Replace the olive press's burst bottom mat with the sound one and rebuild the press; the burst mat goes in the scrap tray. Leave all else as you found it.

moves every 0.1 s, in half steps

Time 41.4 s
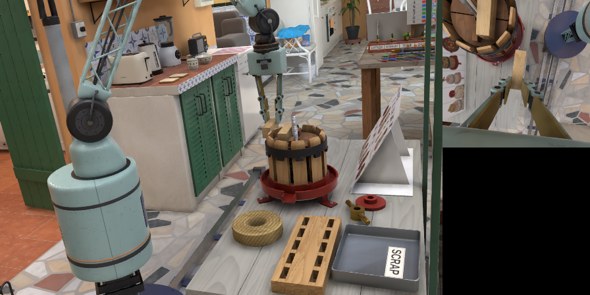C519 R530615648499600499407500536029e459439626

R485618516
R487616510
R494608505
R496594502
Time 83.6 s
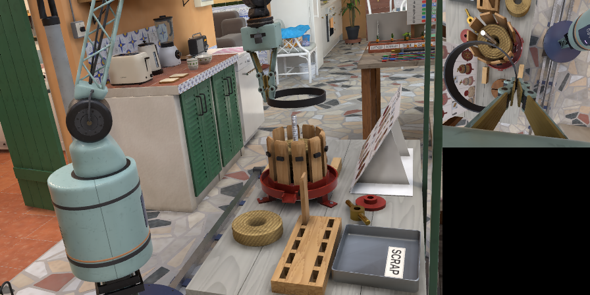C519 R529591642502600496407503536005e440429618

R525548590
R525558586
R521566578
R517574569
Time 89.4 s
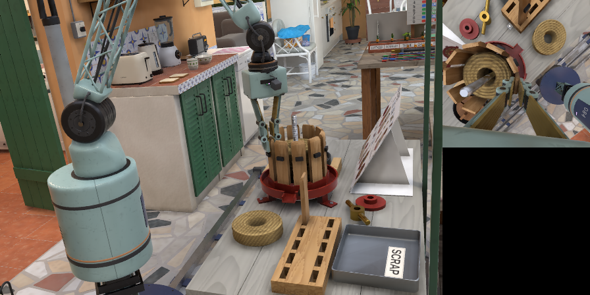C519 R523618593500600500403500474011e456436597

hold
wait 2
R500476500
R500454500
R495450498
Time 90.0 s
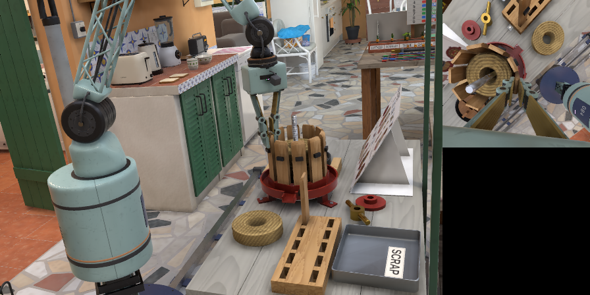C519 R523613593500600500403500474011e452434598

R489464494500502500500
R466468480501504502500
R450468464502506499500
R450474440504512498500
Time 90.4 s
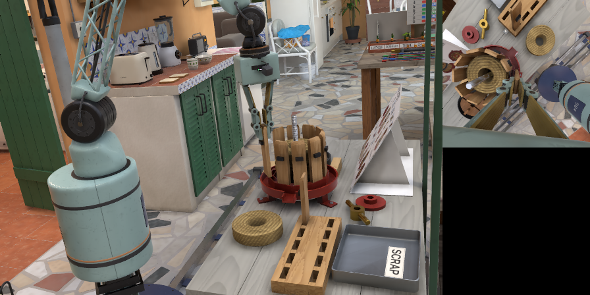C519 R516605589501600501403501477011e441429596

R462484419504516500500
R481498403504522500500
R495508394504526500500
R509518387504528498500
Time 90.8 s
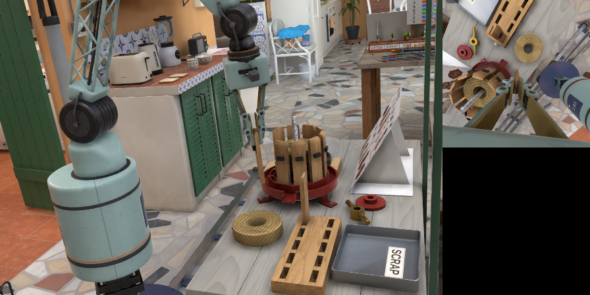C519 R511603568504600507400504493011e436428585

R520524387503528496500
R525528389500528496500
R530532391499528494500
R536536393499530494500
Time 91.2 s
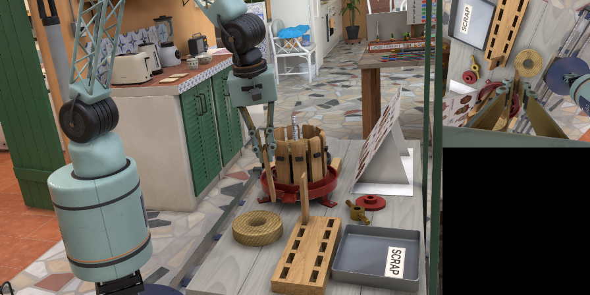C519 R517609544508599511401507515011e444434569

R537538394501528493500
R536536408498524492500
R532534423498522492500
R524528447497516495500
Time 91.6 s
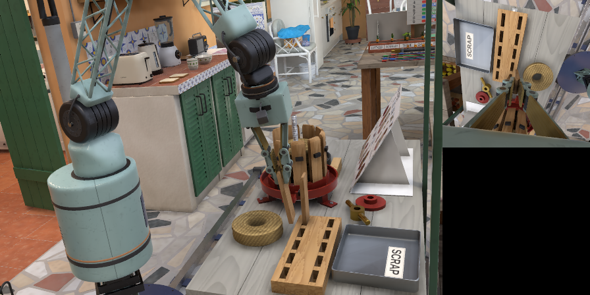C519 R524617524514598512406510533011e451441555

R516522464496510495500
R509512482496506497500
hold
hold
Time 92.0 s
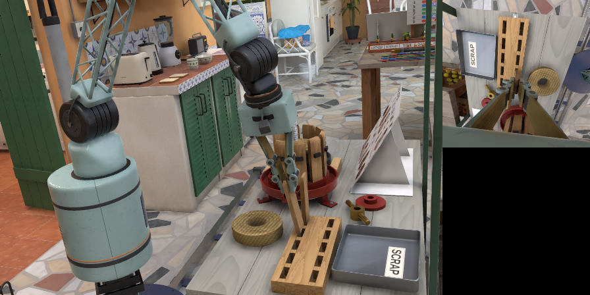C519 R527620519517598510408512538011e453443552

hold
hold
R501506502
R502510504
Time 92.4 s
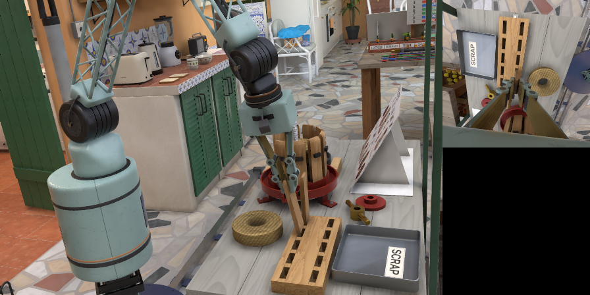C519 R527620519517598510408512538011e454443552

R501510502
R498506501
R496504500
R493502499
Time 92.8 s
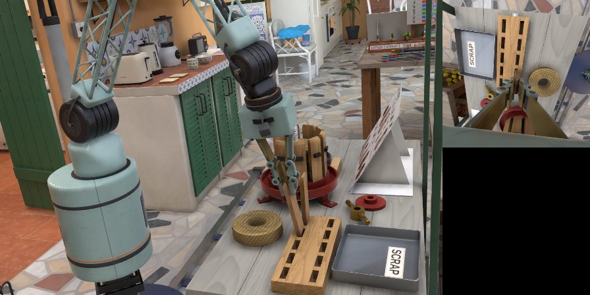C519 R527622520517598510408512538011e454444551

R490502498
R492502497
R499504498501500506500
R508504498500498513500
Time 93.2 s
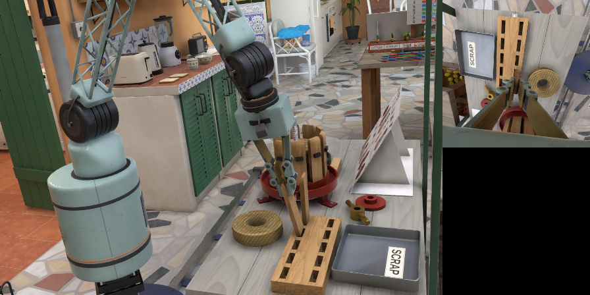C519 R526622519518598510408513538011e454444551

R520508504493498519500
R526512512489500519500
R524514518487500515500
R519514517488500512500
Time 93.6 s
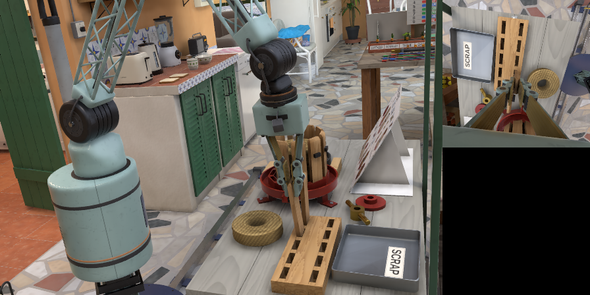C519 R530624521505600504407503537011e462447555

R516518515491500509500
R511522510496500506500
R506518504499500503500
R503512501
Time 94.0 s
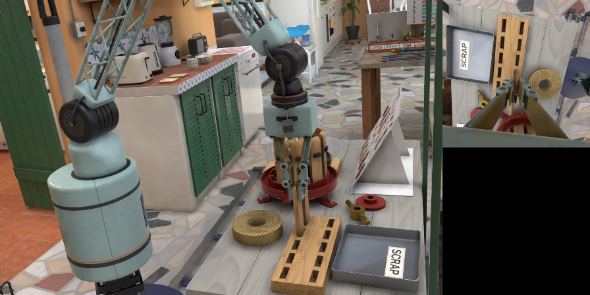C519 R533628523500600500407500536011e468450557

hold
hold
R500500500500500500500
hold
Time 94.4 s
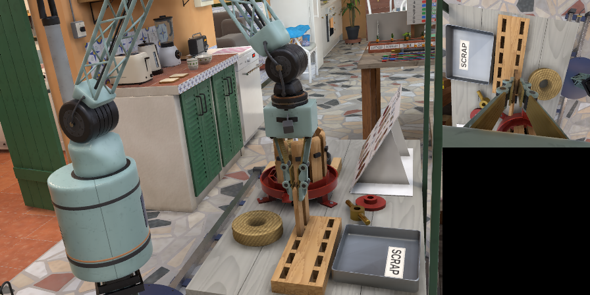C519 R533628523500600499407500537011e468450557

hold
hold
R500500500500500500513
hold
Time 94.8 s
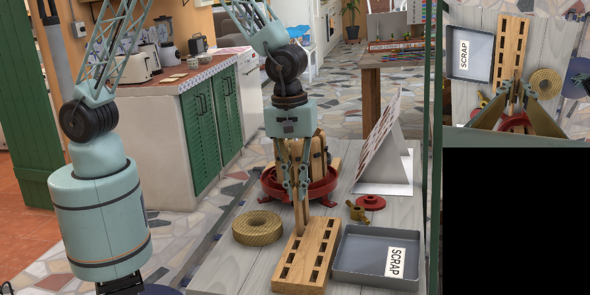C519 R533628523500600499407500537011e468450557

R500502500
hold
R500500500502500499500
hold
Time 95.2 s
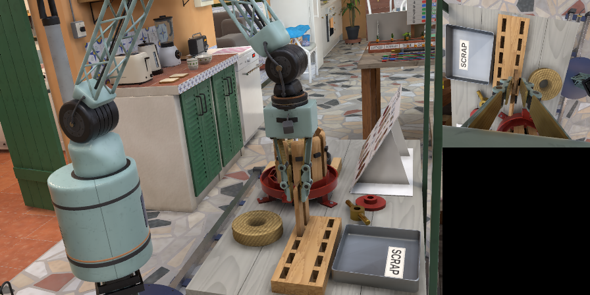C519 R533629523500600500407500536024e468450557

hold
hold
R500490500
R500464500
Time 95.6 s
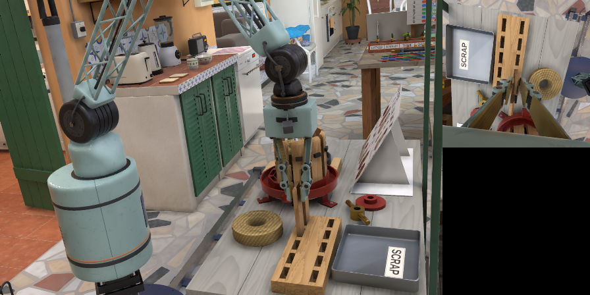C519 R533628523500600500407500537024e468450557

R500436500500500500504
R504414505
R508408518
R519412540
